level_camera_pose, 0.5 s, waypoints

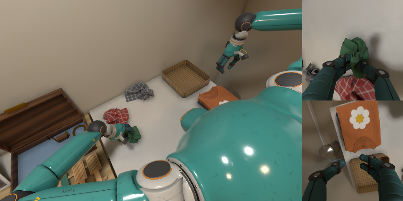R 359 524 598, 1 100 0, -93 1 -37, 33, tips 0 -26 145, 12 24 147, -12 25 146. L -171 706 327, 35 88 32, -65 47 -60, 2, tips 0 14 146, 12 -6 148, -12 -6 147. Base. Camera 1545, -6 79 61, 100 8 0
R590631400501600500407501463033t500500500i500500500m500500500 L457677332535588532435547440002t500500500i500500500m500500500 B500500500

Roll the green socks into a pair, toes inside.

R590631400501600500407501462054t500485500i500515500m500514500 L458677332535588532435547440000t500494497i500504497m500502498
